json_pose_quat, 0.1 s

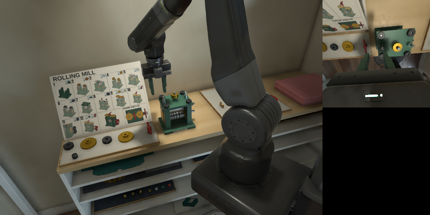R 474 -45 205, 0 -1 -100, -50 -87 0, 40. Camera -110 457 629, 63 -55 -55, -70 -71 -9
{"arm": {"position": [0.474, -0.045, 0.205], "rotation": [0.002, 0.966, -0.259, 0.002], "gripper": 0.040}}

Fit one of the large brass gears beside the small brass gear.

{"arm": {"position": [0.496, 0.003, 0.179], "rotation": [-0.001, 0.966, -0.259, 0.001], "gripper": 0.035}}
